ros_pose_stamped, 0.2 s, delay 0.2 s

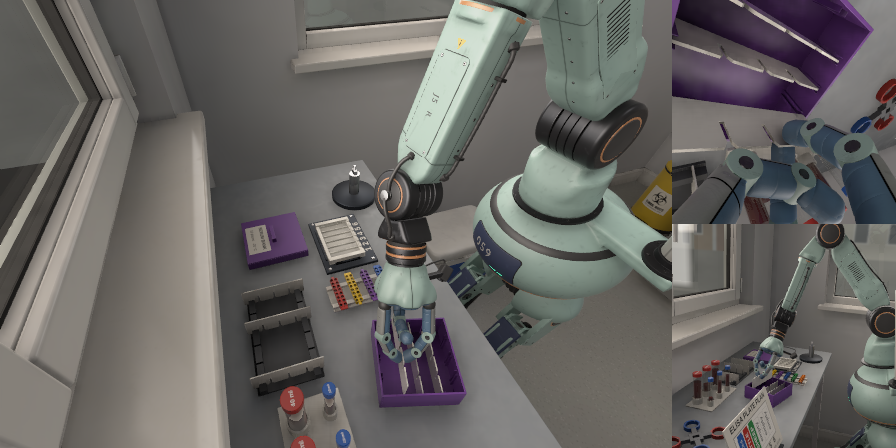R 391 175 84, 18 51 -84, 24 80 55, 13, tips 0 28 101, 7 3 147, -7 4 147. Base. Camera 565 369 595, -23 -68 -69, -95 32 -1
pose: {position: {x: 0.3914, y: 0.1755, z: 0.0842}, orientation: {x: 0.140, y: 0.948, z: 0.279, w: 0.054}}
gripper: {position: 0.0134}
thumb: {thumb_x: 0.0000, thumb_y: 0.0282, thumb_z: 0.1009}
index: {index_x: 0.0068, index_y: 0.0035, index_z: 0.1465}
middle: {middle_x: -0.0075, middle_y: 0.0035, middle_z: 0.1467}
base: {forward: 0.0000, left: 0.0000, turn_left: 0.000}

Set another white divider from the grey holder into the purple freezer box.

pose: {position: {x: 0.3904, y: 0.1743, z: 0.0676}, orientation: {x: 0.140, y: 0.944, z: 0.295, w: 0.054}}
gripper: {position: 0.0000}
thumb: {thumb_x: 0.0000, thumb_y: 0.0282, thumb_z: 0.1008}
index: {index_x: 0.0014, index_y: 0.0028, index_z: 0.1442}
middle: {middle_x: -0.0024, middle_y: 0.0027, middle_z: 0.1446}
